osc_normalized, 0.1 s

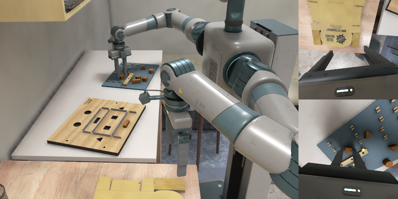R 454 -596 35, 0 0 -100, -91 -42 0, 37. L 355 364 207, 0 0 -100, 0 -100 0, 128. Base. Camera 516 980 761, -12 -86 -50, -99 16 -3

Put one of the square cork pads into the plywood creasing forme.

[0.000, 0.000, 0.000, 0.000, 0.000, 0.000, 1.00, 0.000, 0.000, 0.000, 0.000, 0.000, 0.000, -1.00, 0.000, 0.000, 0.000]
